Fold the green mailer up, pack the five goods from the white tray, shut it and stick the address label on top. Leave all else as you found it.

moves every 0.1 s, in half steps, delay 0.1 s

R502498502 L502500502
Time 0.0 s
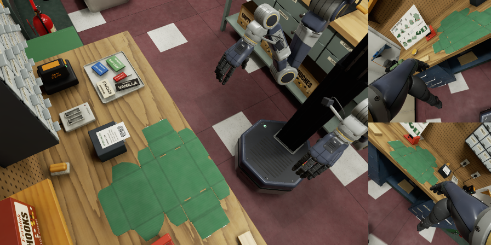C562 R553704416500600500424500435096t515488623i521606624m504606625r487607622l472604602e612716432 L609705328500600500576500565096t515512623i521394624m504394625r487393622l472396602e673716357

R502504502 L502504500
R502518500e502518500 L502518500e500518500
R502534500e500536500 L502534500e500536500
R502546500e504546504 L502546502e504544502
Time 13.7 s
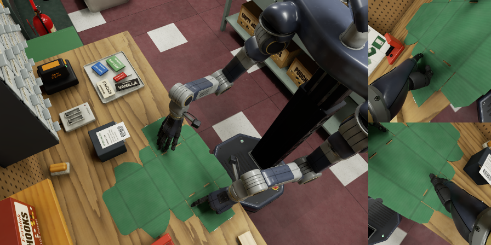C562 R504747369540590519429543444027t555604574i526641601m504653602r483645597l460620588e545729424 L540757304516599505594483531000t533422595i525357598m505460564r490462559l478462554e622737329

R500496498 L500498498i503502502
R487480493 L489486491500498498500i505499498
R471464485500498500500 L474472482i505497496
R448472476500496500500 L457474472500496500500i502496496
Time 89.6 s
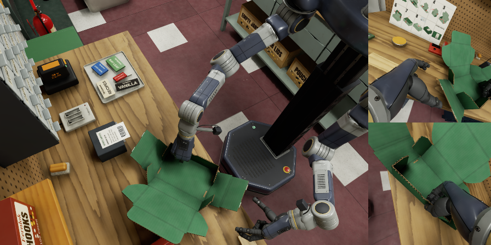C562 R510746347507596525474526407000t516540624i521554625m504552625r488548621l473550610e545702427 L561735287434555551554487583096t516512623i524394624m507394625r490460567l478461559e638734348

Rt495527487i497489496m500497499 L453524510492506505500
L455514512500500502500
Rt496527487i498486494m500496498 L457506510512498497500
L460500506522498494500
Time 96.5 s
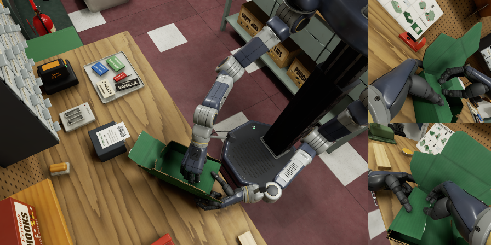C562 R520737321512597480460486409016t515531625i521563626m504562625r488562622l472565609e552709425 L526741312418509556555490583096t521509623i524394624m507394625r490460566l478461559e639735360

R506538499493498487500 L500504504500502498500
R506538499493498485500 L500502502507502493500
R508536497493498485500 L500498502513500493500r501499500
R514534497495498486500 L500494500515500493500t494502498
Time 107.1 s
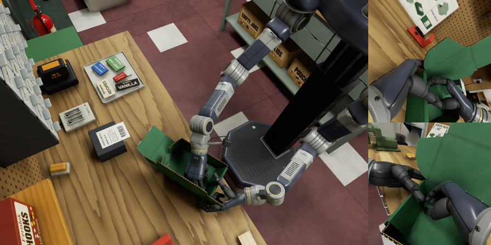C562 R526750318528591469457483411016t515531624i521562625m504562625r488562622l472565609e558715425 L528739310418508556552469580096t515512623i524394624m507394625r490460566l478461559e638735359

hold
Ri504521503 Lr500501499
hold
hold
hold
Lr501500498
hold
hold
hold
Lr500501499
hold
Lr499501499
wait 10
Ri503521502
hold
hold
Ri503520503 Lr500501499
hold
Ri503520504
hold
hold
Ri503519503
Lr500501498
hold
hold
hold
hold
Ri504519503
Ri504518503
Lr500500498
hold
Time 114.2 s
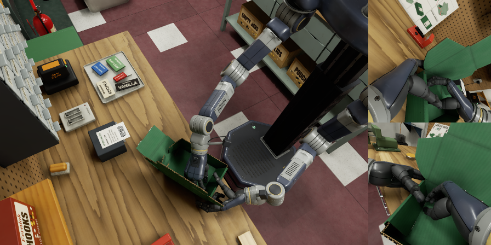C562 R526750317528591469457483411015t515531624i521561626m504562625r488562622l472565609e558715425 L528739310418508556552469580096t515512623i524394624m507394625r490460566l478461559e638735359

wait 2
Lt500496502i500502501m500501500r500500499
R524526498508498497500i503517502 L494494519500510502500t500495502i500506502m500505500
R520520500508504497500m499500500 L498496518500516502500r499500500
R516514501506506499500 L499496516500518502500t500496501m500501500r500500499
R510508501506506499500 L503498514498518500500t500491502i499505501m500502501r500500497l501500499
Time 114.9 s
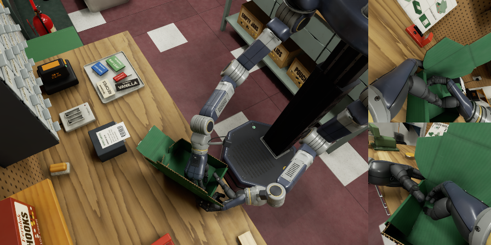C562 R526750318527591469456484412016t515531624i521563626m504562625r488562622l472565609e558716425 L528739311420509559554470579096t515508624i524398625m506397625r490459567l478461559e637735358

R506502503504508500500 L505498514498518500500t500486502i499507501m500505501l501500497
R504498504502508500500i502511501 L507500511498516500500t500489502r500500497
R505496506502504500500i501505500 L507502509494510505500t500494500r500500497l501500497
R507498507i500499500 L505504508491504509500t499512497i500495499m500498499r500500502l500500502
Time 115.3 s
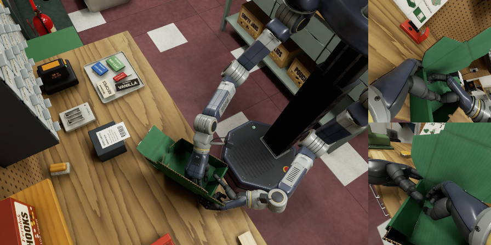C562 R526750318525591468449485416022t515531624i523575627m503562625r488562622l472565609e559717427 L530740312428510568563471572078t516495627i523404626m507401626r490460564l479461557e635734356

R507498507i499496500m501500500 L503504508491500511500l500500502
R507500507i499493499 L503504508491500511500t499512498i501494499
R505500508i499491499 L503506508489500511500t500507499i500499500r500500503l500500502
R505500506i499490498 L503508506489500511500i500501500r500500503
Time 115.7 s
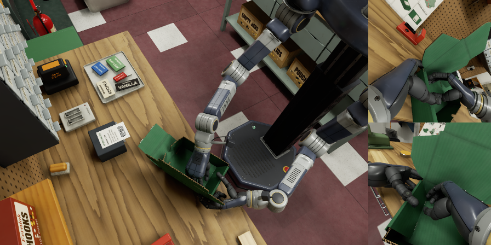C562 R526749319525592469448485416022t515531624i522574627m504562625r488562622l472565609e560718428 L531740313428510569566479572090t515504625i523399625m507400625r490460565l479461558e637734357

R504500504i499491498 Lt497502499
Ri500493498 Lt494500499i500502500
Ri500495499 Lt492500499
Lt491501499
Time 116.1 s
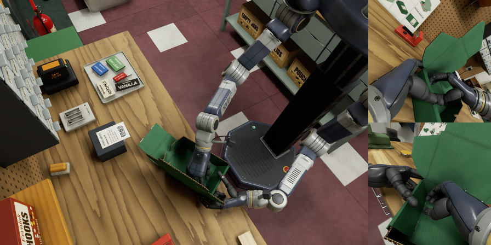C562 R527749320525592469448486415016t515531624i521563625m504562625r488562622l472565609e560718428 L531741314427510568567486573094t521508624i523400625m507399625r490460567l479461560e637735357

Lt490501499
R498500502i500499500 L498504504t489501499i500499500r499499500
R492500501 L492504501498498500500t488501499r499499499
R488500499500498500500 L486504499t487501499
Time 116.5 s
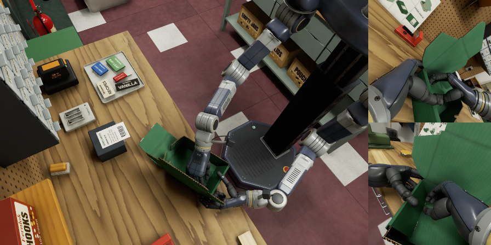C562 R527749320525592469449486415015t515531624i521560625m504562625r488562622l472565609e560718428 L531741314427510568566486574094t519508624i523400625m507399625r490460567l479461560e637735357

R486500499i500502501 L482506498498498502500t487499500
R486500499 L480506496498498502500t488497500
R486500497i500502501 L482508496t488494500
R490498499i500502501 L486510497494498503500t488491501r501500499
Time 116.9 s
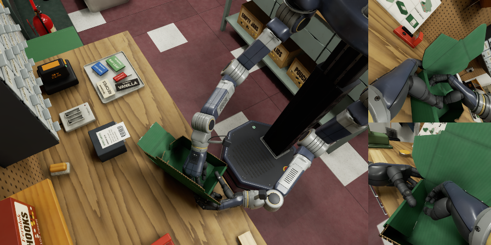C562 R523749320525592470449486415015t515531624i521560625m504562625r488562622l472565609e558716427 L527740312426510567565486575096t517513623i523399625m507399625r489459567l479461560e635734356

Ri500502500 L494512499491496507500t488490501
R500500500i500502500 L498516500489498509500t488490501
Ri500502500 L498520502487500509500t486489501
L498522502487500509500t484488501
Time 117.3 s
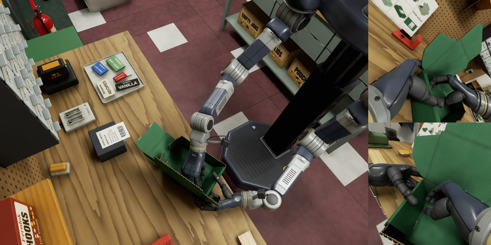C562 R522749320525592470449486415016t515531624i521562625m504562625r488562622l472565609e558716426 L526740312425510565565492576096t520512623i523399625m507399625r490459566l479461560e633733356

Ri501502500 L498526502487498511500t483488501
L496526502487498509500t482487502
Lt479487502
Lt476486502
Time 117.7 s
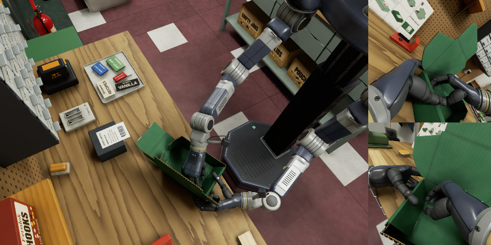C562 R523749320525592469449486415016t515531624i521563625m504562625r488562622l472565609e558716426 L526741311424509565565499576096t528512623i523399625m507399625r490459566l479461560e633733356

Lt475484502
Ri500500501 Lt474485502
R504504498500502500500
R512506497500508500500i500499500 Lt474486501
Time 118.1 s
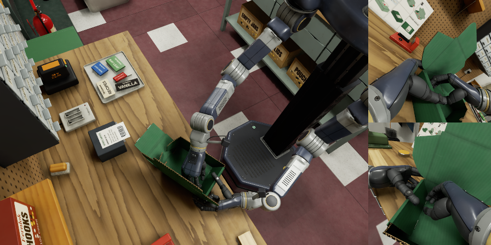C562 R523749320525592469449486415016t515531624i521563626m504562625r488562622l472565609e558715426 L526741312424509565565500576095t529509624i523399625m507399625r490459566l479461560e633733356

R518508494502510500500 Lt473485501
R518510494502506498500 Lt473485501i501501500
R519512492500502498500i501498500e502504504 Lt472485500
R521514490i501497500
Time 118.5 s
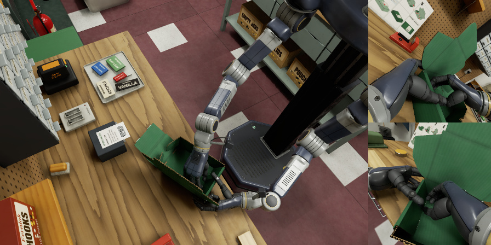C562 R524750320523592468444485419017t515531624i520565626m504562625r488562622l472565609e560717427 L526741312424509565565499576094t528508624i524400625m507399625r490459566l479461560e633733356

R521514490 Lt471485500
Ri501496499 L496524504
R519514492i502496499 Lt471486500
Li499500500
Ri502495499 Lt470486500
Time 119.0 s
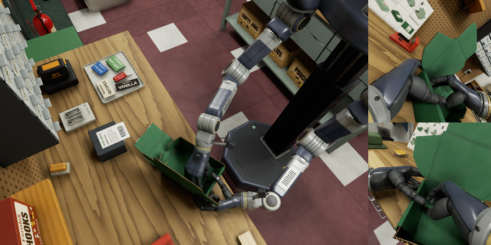C562 R525750319522592466443484420017t515531624i520564626m504562625r488562622l472565609e560718428 L526741312424509565565499576093t527508624i524400625m507399625r490459566l479461560e633733355

R514510495t500491500i503504499m500509500r500509500l500508500 Lt482489500i500505500m500506500
R508506499504494498500t500483500i503515499m500516500r500516500l499515500 Lt486492500
R501500506t500476500i504526499m500521500r500523500l498523500 Lt487492500i500505500m500506500
R495492512t501471499i504532499m500524500r500526500l500521498 Lt486490502i500503500m500504500
R491482517502496498500t501472499i504541496m500527500r500524500l501518495 L498516504496500502500t485479502i499509501m500509500r500500498l500500498
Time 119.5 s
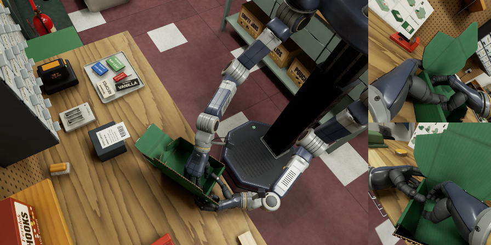C562 R525750320523592468444486418044t515516625i522574624m504577625r487578622l471581610e559718428 L526742312424510565565499576085t532505623i524405625m506405625r490459566l479461560e633733355

R488472521506498495500t502475497i500526496m500521500r500520499l502512495 L500514504498504500500t483495501i500501500m500501500r499500500l501500500
R486458521508500495500t501480494i497506500m500514499r500512499 L500512504500506498500t481496501i500499500r500500501
R485450517510500495500t501489496i497501500m499509499l500507496 L503510506502506498500t479501500m500497500l500500501
R493450515511500493500t499502501i497497501m500503500l500505497 L505510508502506498500t478499500
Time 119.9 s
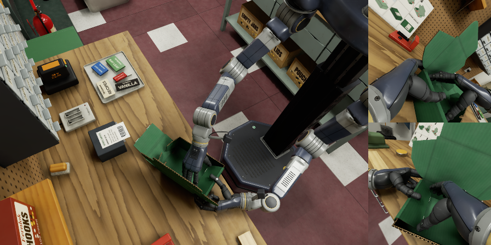C562 R523744324526592472445490417096t516484622i524610623m504604626r487605622l472599605e557716429 L525742312426510567567497574078t531499624i524406625m506408625r490460565l479461559e632733355

R499454512511500491500t500506503 L505508508502508496500t477499500
R503464508509500493500t499507503i499499501m500498500 L505508510502508496500t476499499
R505478506m500499500 L505508510502508498500t475499499i500502500m500501500r499501500
R505488506 L505510508500508498500t476499498i500503500
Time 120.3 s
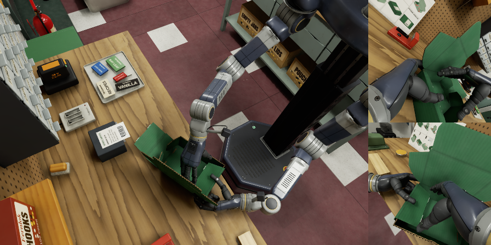C562 R522735327531593479445500417096t516486623i521605624m504607625r487607621l473602604e552711427 L526741312429510570570492571080t524500625i524405625m506406625r490459566l479461560e632733354

R505494508 Lt475499497
R505498508 L505512508t475498497i500504500
R505500506 Lt475498497m500502500r500500499
R505500506
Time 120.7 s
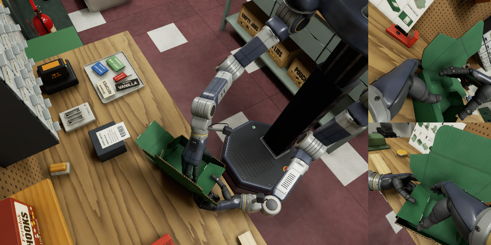C562 R523733328531593479445500417096t515488623i521606624m504607625r487607621l473602604e552711428 L526740312431510572571489569079t519499624i523405625m506405625r490460566l478461560e631732353

R505502508 Li501504501m500502500
R503502508 Lt477499497
R505500506 Lt476499496m500503500
R505498506
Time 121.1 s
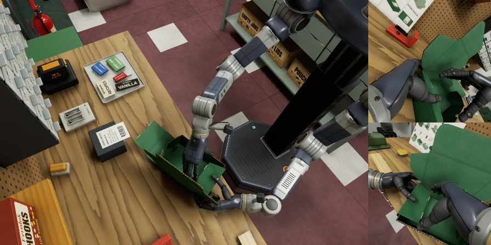C562 R524733329531593479445500417096t515488623i521606624m504607625r487607621l473602604e553712429 L526740313432510572571489569079t518499625i524406625m506406625r490460566l478461560e631732353

R505498506
R505500506 Lr500499500
R505500506 Lt476499496
R505500506
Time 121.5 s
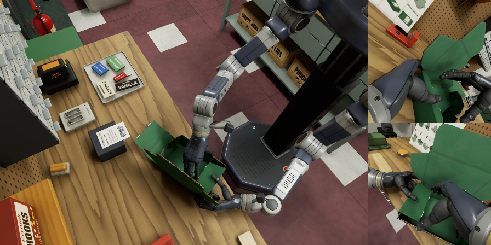C562 R525733330531593479445500417096t515488623i521606624m504607625r487607621l473602604e553713429 L526740313431510572571489569078t518499624i524407625m506407625r490460566l478461560e631732353

R505500508 Lt475500496
R505500508
R503500506 Lr500500501
R503500506 Li500503501m500502501
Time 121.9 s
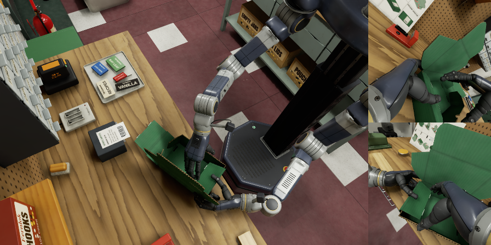C562 R526733332531593479445500417096t515488623i521606624m504607625r487607621l473602604e554714431 L526740313431510572571489569078t517500624i524407625m506407625r490460566l478461560e631732353

R505498506
Lt475499496
R502500502 Li500503500m500501500
hold
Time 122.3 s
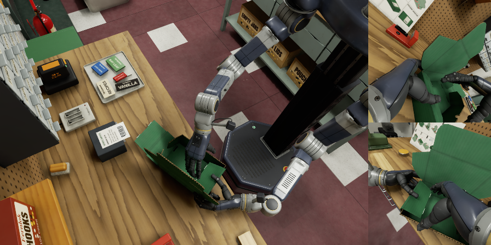C562 R526733332531593479445500417096t515488623i521606624m504607625r487607621l473602604e554715431 L526740313431510572571489569078t516500624i524407626m506407626r490460566l478461560e631732353

hold
R500500502 Lt475499496
Lt474499495
Lm500501499
Lt475498495i500502499
Lm501501499
hold
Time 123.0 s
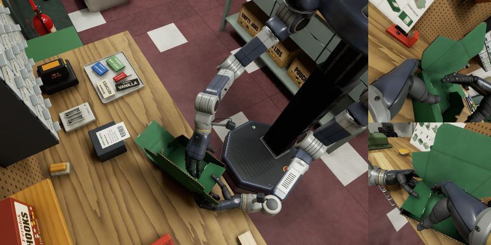C562 R526733333531593479445500417096t515488623i521606624m504607625r487607621l473602604e554715431 L526740313431510572571489569078t516500624i524407626m506407625r490460566l478461560e631732353

hold
Li499501501
hold
Lt476500496m500500501
hold
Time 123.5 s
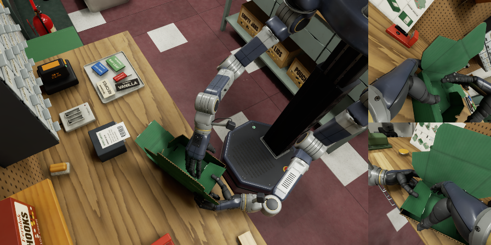C562 R526733333531593479445500417096t515488623i521606624m504607625r487607621l473602604e554715431 L526740313431510572571489569077t515499624i523407625m507407625r490460566l478461560e631732353

hold
Li501502501m499500500
hold
hold
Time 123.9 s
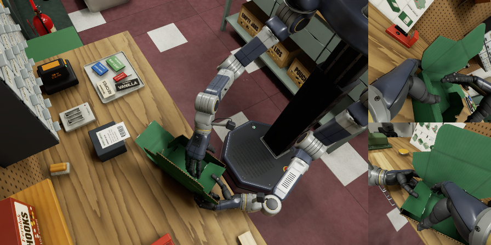C562 R526733333531593479445500417096t515488623i521606624m504607625r487607621l473602604e554715431 L526740313431510572571489569079t516500624i524407626m506406626r490460566l478461560e631732353

hold
Lt476499496i500501500
hold
Lr500500499
Lt477499496
Li500502499
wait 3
Lr500501500
hold
hold
Lt478499496i500501501
hold
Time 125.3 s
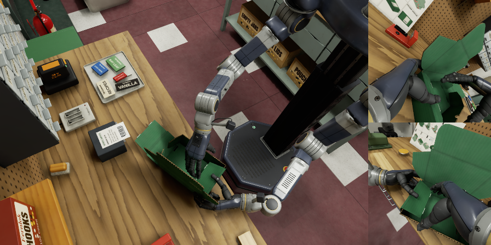C562 R526733333531593479445500417096t515488623i521606624m504607625r487607621l473602604e554715431 L526740313432510572571489569079t516500624i524407625m506406625r490460566l478461560e631732353

Lr500499500
hold
Lt478500496i500502500
Lr500500501
Lm501501500
hold
Lt478501497
hold
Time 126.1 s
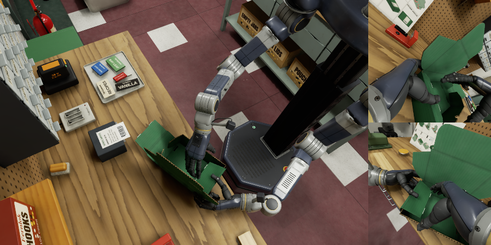C562 R526733333531593479445500417096t515488623i521606624m504607625r487607621l473602604e554715431 L526740313431510572571489569078t515499624i524407625m507406625r490460566l478461560e631732353

hold
Lm499500500r500499500
Lt477499496
hold
hold
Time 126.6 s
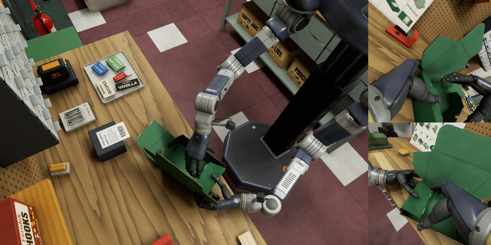C562 R526733333531593479445500417096t515488623i521606624m504607625r487607621l473602604e554715431 L526740313432510572571489569079t516500625i524406625m506406625r490459566l478461560e631732353

Lt478499496
hold
Li501503501r499500500
hold
hold
Li500502500
hold
Li499502500
hold
Lr501500500
hold
hold
Lr500501500
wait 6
Lr500499500
Li500502500
hold
Lr499500500
Lt479499497
hold
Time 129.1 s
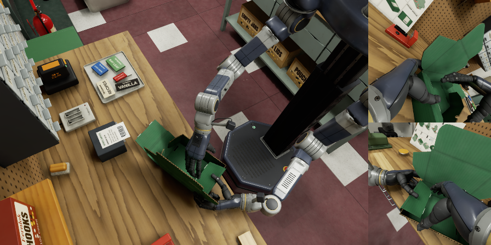C562 R526733333531593479445500417096t515488623i521606624m504607625r487607621l473602604e554715431 L526740313432510572571489569079t516500624i524407625m506406625r490460566l478461560e631732353

hold
hold
hold
hold
Lr501500500
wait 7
Lr499500500
hold
hold
hold
hold
Lt479498496
hold
hold
hold
